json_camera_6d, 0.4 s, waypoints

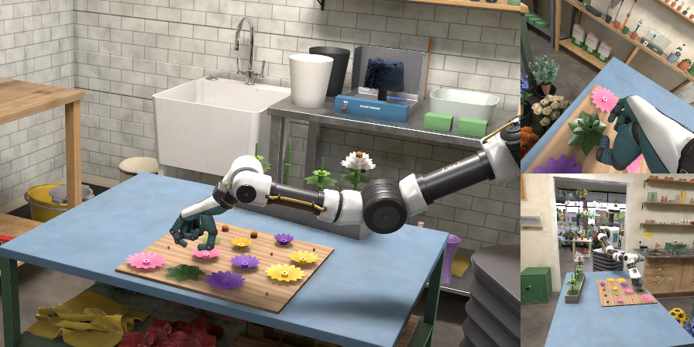R -157 178 1781, -12 98 16, -93 -17 32, 15, tips 17 26 107, 17 68 107, 6 44 74, -10 40 66, -21 39 60. Base. Camera 1702, 6 -95 -32
{"arm": {"position": [-0.157, 0.178, 1.781], "rotation": [-0.338, 0.108, -0.935, -0.933, -0.168, 0.318], "gripper": 0.015, "thumb": [0.017, 0.026, 0.107], "index": [0.017, 0.068, 0.107], "middle": [0.006, 0.044, 0.074], "ring": [-0.010, 0.040, 0.066], "little": [-0.021, 0.039, 0.060]}, "base": [0.000, 0.000, 0.000]}

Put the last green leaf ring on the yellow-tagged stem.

{"arm": {"position": [-0.156, 0.177, 1.782], "rotation": [-0.337, 0.105, -0.936, -0.933, -0.170, 0.317], "gripper": 0.015, "thumb": [0.018, 0.026, 0.106], "index": [0.017, 0.068, 0.107], "middle": [0.007, 0.044, 0.074], "ring": [-0.010, 0.041, 0.066], "little": [-0.021, 0.039, 0.060]}, "base": [0.037, 0.044, -0.018]}
